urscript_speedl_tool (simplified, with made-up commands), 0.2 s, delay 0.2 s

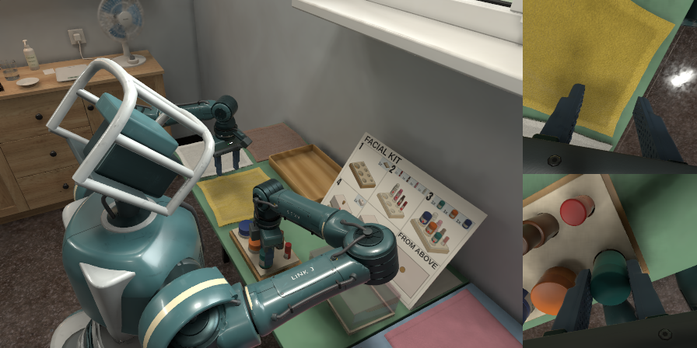R 20 758 675, -1 100 0, 26 0 -97, 34. L -102 674 956, -1 100 1, -82 0 -57, 50. Base. Camera 823, 0 59 81, 100 -1 0

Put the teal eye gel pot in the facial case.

right: speedl(in_tool([0.000, 0.000, 0.017, 0.00, 0.00, 0.00]), a=5)
right: rq_move(187)
left: speedl(in_tool([0.000, 0.000, 0.000, 0.00, 0.00, 0.00]), a=5)
left: rq_move(140)
set_base([0.000, 0.000, 0.00])
